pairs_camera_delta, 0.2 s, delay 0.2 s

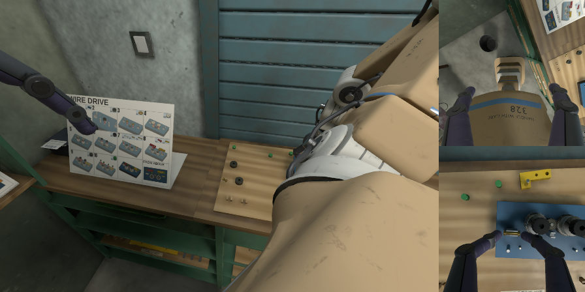R 314 56 638, 6 61 79, 96 18 -21, 33, tips 0 -26 146, 0 24 146. L -189 14 146, 0 76 64, 58 -52 62, 126, tips 0 75 146, 0 -74 147. Base. Head -54 40. Camera 543, 0 -76 -65

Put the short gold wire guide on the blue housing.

R: position x=-39 y=-16 z=-19 rotation rx=-1.2 ry=+1.4 rz=+1.8 grip=-9 thumb thumb_x=+0 thumb_y=+6 thumb_z=-1 index index_x=+0 index_y=-7 index_z=-1 | L: position x=+0 y=+0 z=-1 | base forward=+0 left=+0 turn_left=+0.0 | head pan=+0.1 tilt=+0.0
